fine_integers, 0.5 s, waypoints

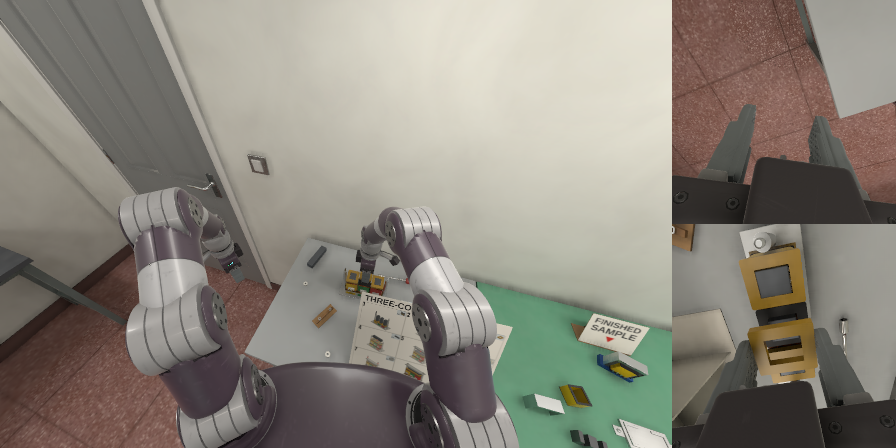R 505 -82 151, 0 0 -100, 98 -18 0, 53. L 423 378 236, 0 0 -100, -73 -68 0, 50. Base. Camera 24 7 905, 70 4 -71, 6 -100 0
50460,-8192,15122,24101,20111,-68,5328,42311,37822,23554,-28747,12570,10,5026,0,0,0

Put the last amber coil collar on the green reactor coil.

50460,-8192,11322,24086,20096,4,4343,42375,37843,23508,-28753,12573,14,5026,-23,-14,9
